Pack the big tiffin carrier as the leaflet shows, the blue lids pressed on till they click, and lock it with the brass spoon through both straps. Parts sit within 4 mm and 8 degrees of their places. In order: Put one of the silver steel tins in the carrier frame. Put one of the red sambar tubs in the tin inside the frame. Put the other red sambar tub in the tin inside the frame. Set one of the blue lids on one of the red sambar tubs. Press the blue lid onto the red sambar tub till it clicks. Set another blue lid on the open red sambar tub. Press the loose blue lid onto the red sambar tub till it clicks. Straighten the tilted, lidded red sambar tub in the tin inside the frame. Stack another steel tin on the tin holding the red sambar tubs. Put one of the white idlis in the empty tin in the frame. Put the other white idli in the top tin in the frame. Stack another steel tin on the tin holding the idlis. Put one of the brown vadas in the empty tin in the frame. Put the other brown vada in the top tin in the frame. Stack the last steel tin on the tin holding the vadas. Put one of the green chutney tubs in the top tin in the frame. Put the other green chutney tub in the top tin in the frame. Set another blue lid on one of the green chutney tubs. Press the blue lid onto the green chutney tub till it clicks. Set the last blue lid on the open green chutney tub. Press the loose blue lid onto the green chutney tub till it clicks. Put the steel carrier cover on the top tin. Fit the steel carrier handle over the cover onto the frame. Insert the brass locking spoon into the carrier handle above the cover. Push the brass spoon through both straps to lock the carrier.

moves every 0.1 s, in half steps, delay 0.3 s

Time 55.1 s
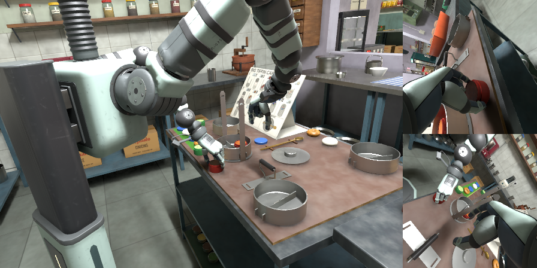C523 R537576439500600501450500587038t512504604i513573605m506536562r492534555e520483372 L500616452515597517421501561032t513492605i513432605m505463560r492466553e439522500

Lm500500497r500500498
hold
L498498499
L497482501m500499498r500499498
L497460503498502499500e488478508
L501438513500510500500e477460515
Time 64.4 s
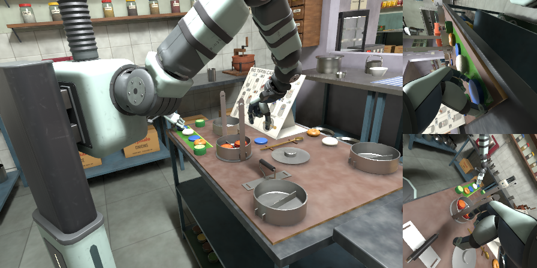C523 R536576439500600500450500587038t512504604i513573605m506536562r492534555e520483372 L461619567551578536440501580042t512499604i512425605m505463562r492466555e388541526

Li501505500
Li501506500
Lt500499500
hold
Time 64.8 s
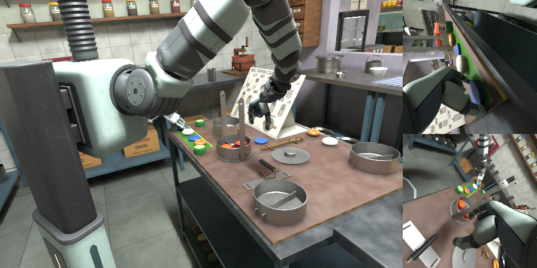C523 R536576439500600501450500587038t512504604i513573605m506536562r492534555e520483372 L461619567551578536440501580040t512499604i512430605m505463562r492466555e388541526

L496496499i501505500
L496476499t500495500
L500452494t501487501i501509500m500500498r500500498
L507434475t501480500i501515498m500500497e476440506
L518426451t501480499i502517497r500500497
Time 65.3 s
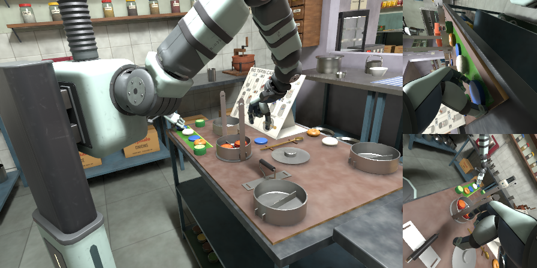C523 R536576439500600501450500587038t512504604i513573605m506536562r492534555e520483372 L461619567551578536440502580039t512500604i512432605m505463562r492466555e388540526

L529434428500500500500t501481499i502518497m500500497
L537452413r500500498
L540468406499498502500m500500497r500500498
L543478403r500500498
